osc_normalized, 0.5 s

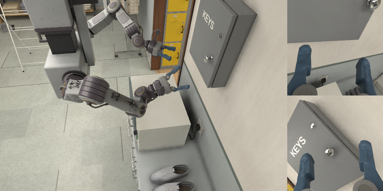R 499 -299 1530, 91 7 41, 28 -82 -50, 72. L 519 -50 1467, 87 -47 -13, -47 -88 0, 72. Base. Camera 253 -869 2081, 10 66 -74, 99 -14 1

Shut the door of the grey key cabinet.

done
